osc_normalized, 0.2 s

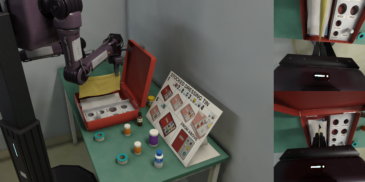R 442 -169 198, 0 0 -100, -56 -83 1, 3. L 275 -54 200, 0 0 -100, -56 -83 0, 3. Base. Camera -621 -988 868, 73 46 -51, 54 -84 0

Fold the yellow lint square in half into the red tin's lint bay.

[0.000, 0.000, 0.000, 0.000, 0.000, 0.000, 0.92, 0.000, 0.000, 0.000, 0.000, 0.000, 0.000, 0.91, 0.000, 0.000, 0.000]
